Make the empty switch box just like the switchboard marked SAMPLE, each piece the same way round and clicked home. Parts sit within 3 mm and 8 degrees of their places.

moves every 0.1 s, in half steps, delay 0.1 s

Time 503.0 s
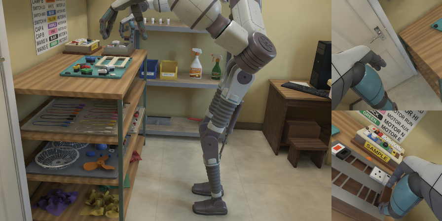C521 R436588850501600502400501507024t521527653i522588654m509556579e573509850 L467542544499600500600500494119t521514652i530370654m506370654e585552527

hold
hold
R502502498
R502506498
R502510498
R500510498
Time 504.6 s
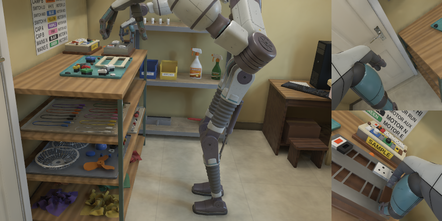C521 R436594850501600503400501507024t521527653i522588654m509556579e572512849 L467542544499600500600501493119t521514652i530370654m506370654e585552527

R502516500
R500518500
R500514500
R500500500
hold
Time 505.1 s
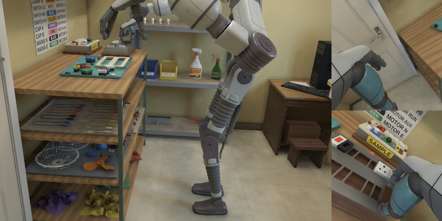C521 R437595850501600503400500507024t521527653i522588655m509556579e572512849 L467542544500600500600500494119t521514652i530370654m506370654e585552527

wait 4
R500500500t502510498i501491498
R500498500t500502500i500498500
Rt500499500i500501500
R500494500
R502488500t500499500i500501500
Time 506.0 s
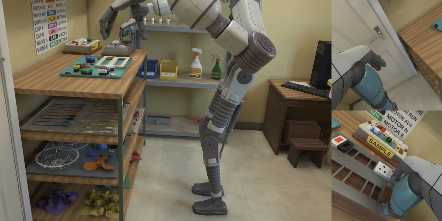C521 R436595850501600503400501507027t521525653i522590655m509556579e572512849 L467542544500600500600500494119t521514652i530370654m506370654e585552527

R502480500
R504474500t500496500i499504500
R512470499t500494500i499507500m500499506
R534478500m500498509
R554492499i500503500m500498509
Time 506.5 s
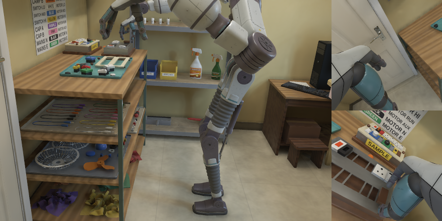C521 R439589850501600503400501507035t521520653i521596655m509554584e576507850 L467542544500600500600500494119t521514652i530370654m506370654e585552527

R552502499m500500507
R534504498m500501505
R514512499
R502520500
R498526500 L498502500
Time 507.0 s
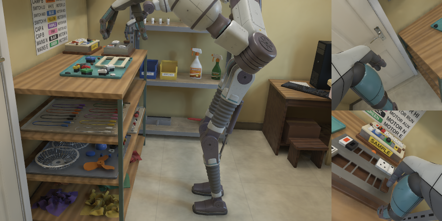C521 R447590850500600503400500507036t521519653i521595655m509555592e581502852 L467542544499600500600501494119t521514652i530370654m506370654e585552527

R500528500
R504534500
R504534500
R500526500i500501500
R500522498i500502500
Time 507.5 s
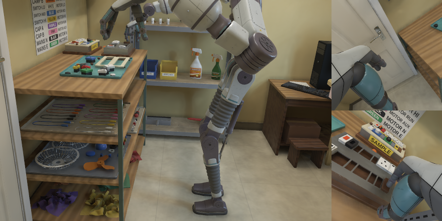C521 R447592850498600503400498508036t521519653i521595654m509555592e582503852 L468542544499600500600501493119t521514652i530370654m506370654e585552527

R500504498
R500486498i500503501
R498482498m500500501
R498484500
Ri500499500
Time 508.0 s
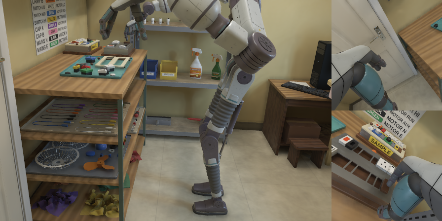C521 R447590850501600503400501507037t521519653i521598655m509555593e582502852 L467542544500600499600500494119t521514652i530370654m506370654e585552527

Ri500498500
R498498498
R493488486500498500500
R486476467500492500500
R478474437500484500500
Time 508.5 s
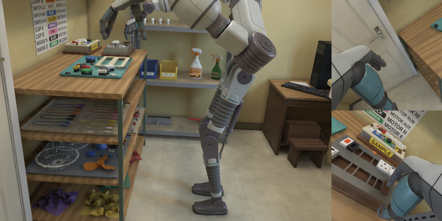C521 R446587847501600503400501505036t521519653i521597655m509555593e581502852 L467542544499600499600500493119t521514652i530370654m506370654e585552527

R469484410500478498500
R460492388498472498500
R453494377498470500500e447546485
R451496373498468500500e439548480
R451496373498468500500e433550476
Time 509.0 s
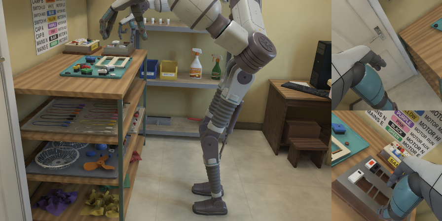C521 R436585819501600502402501481036t521519653i521597655m509555593e570512849 L467542544500600499600500493119t521514652i530370654m506370654e585552527

R453496371498468500500
R453498371500468500500
R453498371500468500500
R453500373498468498500
R453500373498468498500
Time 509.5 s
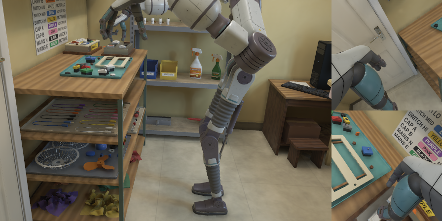C521 R423584786501600502411502454036t521519653i521597655m509555593e551526840 L467542544500600499600500494119t521514652i530370654m506370654e585552527

R453502373498468500500e413536447
R453502373498468500500
R453500373498468500500
R453502371500468500500
R453502371500470502500
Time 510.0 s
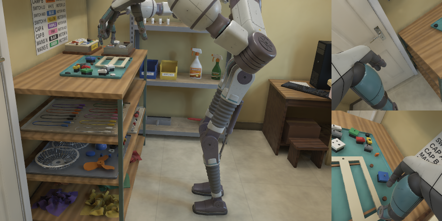C521 R411584754501600501428502431036t521519653i521597655m509555593e528534824 L467542544500600499600500494119t521514652i530370654m506370654e585552527

R453502371498470502500e413516419
R453502373498468500500
R451500373500468500500
R453506371500468500500
R453506371498468502500
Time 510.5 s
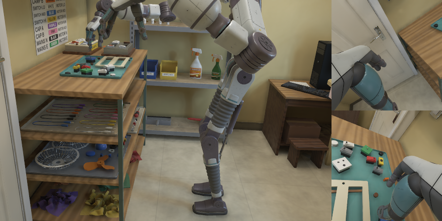C521 R399585721501600501450501414036t521519653i521597655m509555593e505538800 L467542544500600499600500494119t521514652i530370654m506370654e585551527

R453506373498468502500
R455510373500470502500e427490382
R455514375500470500500e429484376
R458518387500472502500e441484376
R466526404500476502500e455488385
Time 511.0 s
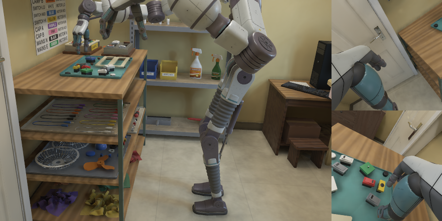C521 R386589687501600500477500403036t521519653i521597655m509555593e487536769 L467542544500600499600500494119t521514652i530370654m506370654e585552527

R474530430500484502500
R485538455500490502500
R493540480
R496528494500498502500
R498516500
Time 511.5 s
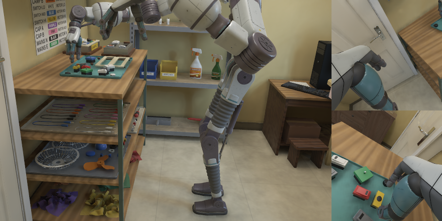C521 R383597679501600500484500401036t521519653i521597655m509555593e483536753 L467542544499600499600500493119t521514652i530370654m506370654e585552527

hold
hold
hold
R504514500
R508526500
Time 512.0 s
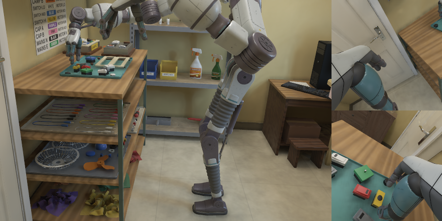C521 R383598679500600500484500401036t521519653i521597655m509555593e483536753 L467542544499600500600501494119t521514652i530370654m506370654e585552527

R508536500
R502534500
R500528500
R500520500502500500500
R500508498
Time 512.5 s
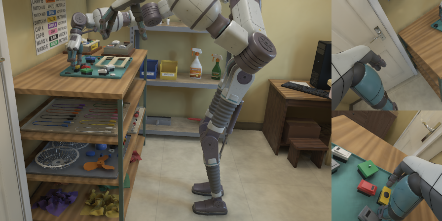C521 R384606679500600500484501401036t521519653i521597655m509555593e484539752 L467542544500600500600500494119t521514652i530370654m506370654e585552527

R500502498
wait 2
Rt500502500i500497500
Rt501505500i501494500
Rt501508500
Rt500505500i500494500
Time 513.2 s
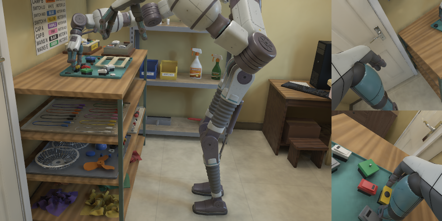C521 R384606679500600501484501401030t522523653i522592655m509555593e484539751 L467542544500600500600500493119t521514652i530370654m506370654e585552527

Rt500504500i500495500
Rt500503500
Ri500496499m500500499
Rt501509499i502490498m500500497
Rt501515497i502484497m500499496
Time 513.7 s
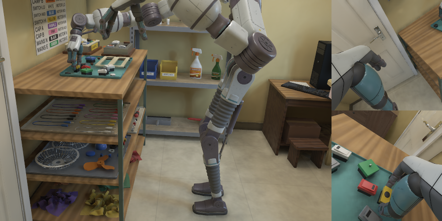C521 R384606679500600501484501401026t521525653i522588655m509555593e484539751 L467542544500600500600500494119t521514652i530370654m506370654e585552527

Rt501516497i502484497m500500496
Rt501518496i502483496m500500496
Rm500500496
Rm500500496
Rm500500496
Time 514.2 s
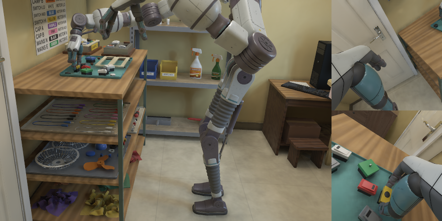C521 R384606679500600501484501401024t521527653i522587655m509554585e484539751 L467542544500600500600500493119t521514652i530370654m506370654e585552527

hold
R500496500t502517497m500500496
R500476502
R502450506
R507428522500506500500m500501498e501478552
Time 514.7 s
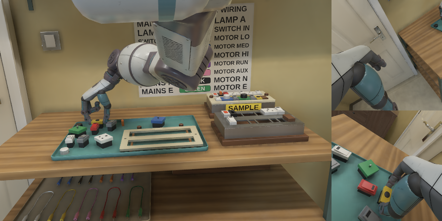C518 R428587514501600500400501507024t522526653i522587655m509555580e511524421 L301527419500600500503500400119t521514652i530370654m506370654e295537300

R548422489498512500500e581482498
R583430484500520502500e614492483
R612446479500528502500
R631462475498532502500
R634474472498532502500
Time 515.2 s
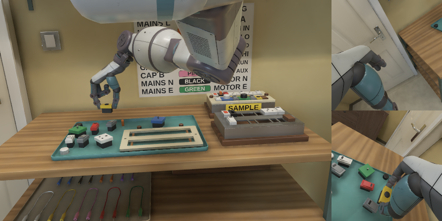C518 R446571510501600501403501523024t522526653i522587655m509556579e539522415 L301527419500600501503501400119t521514652i530370654m506370654e295537300

R632486471498532500500
R631488473498534500500e621496437
R631490473498534500500e613488434
R634494472498534500500e608488429
R634494472500532500500e598488426
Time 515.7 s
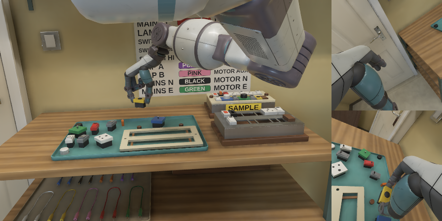C518 R479568502501600500414501550024t522526653i522587655m509556579e569521398 L301527418500600501503501400119t521514652i530370654m506370654e295537300

R636496472500532500500e592486425
R633496474498532500500e586480424
R633496474498534500500e580476425
R631498473500534500500e574474424
R632500471500534500500e569472421
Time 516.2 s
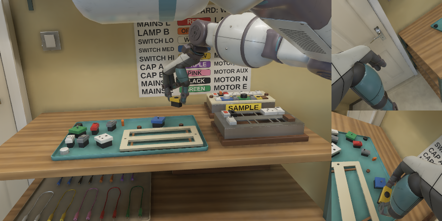C518 R517567495500600500434501575024t522526653i522587655m509556579e591516379 L301527418500600501503501400119t521514652i530370654m506370654e295537300

R633500474500534500500e564468425
R634502472498532500500
R632504471498532500500
R633500474500534500500
R633502474500534498500
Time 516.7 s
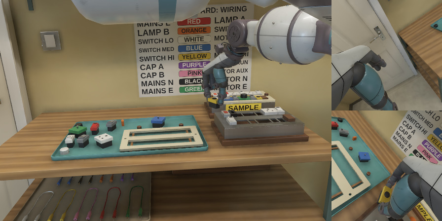C518 R547566488500600499456501590024t522526653i522587655m509556579e605508360 L301527418500600501503501400119t521514652i530370654m506370654e295537300

R634506472500534498500
R631506473500532498500
R629508473500532500500e528456448
R619510476500530500500e523460457
R604512479500526498500e518468464
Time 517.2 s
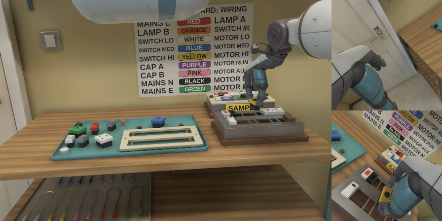C518 R581568481500600499484501599024t522526653i522587655m509556579e613497345 L301527418500600501503501400119t521514652i530370654m506370654e295537300

R580524482498520498500
R558524489500516498500
R533526493
R515526496500504500500
R502516500
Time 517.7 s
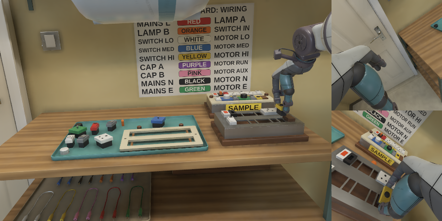C518 R597574477500600499498501600024t522526653i522587655m509556579e615496341 L301527418499600500503501400119t521514652i530370654m506370654e295537300

hold
hold
hold
R498502498
R498504498500498498500
R498506498
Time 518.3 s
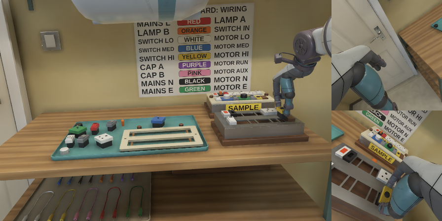C518 R597575477501600499498501600024t522526653i522587655m509556579e615496341 L301527418499600500503500400119t521514652i530370654m506370654e294537300

R498508500
R500512500
R500512500
R500512500
R500510500
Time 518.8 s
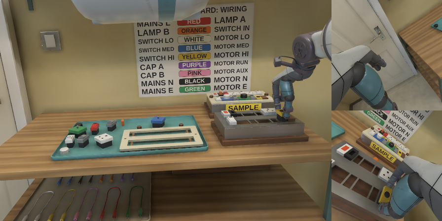C518 R597578477501600499498501600024t522526653i522587655m509556579e614497342 L301527418499600500503500400119t521514652i530370654m506370654e294537300

R500512500
R500510500
R500512500
R500516500
R500518500
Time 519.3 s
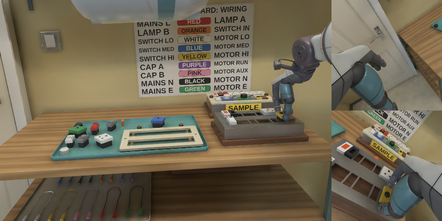C518 R597579477501600500498500600024t522526653i522587655m509556579e614498342 L301527418500600500503500400119t521514652i530370654m506370654e295537300

R500516500
R500500500
hold
L502500502
hold
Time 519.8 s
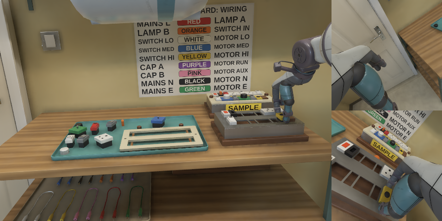C518 R597580477501600500498500600024t522526653i522587654m509556579e614498342 L301527419499600500503500400119t521514652i530370654m506370654e295537300

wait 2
Rt501512498i501488498
R500498500t500504500i500497500
Rt500499500i500501500
R500494500
R500486500t500499500
R500478500i500501500
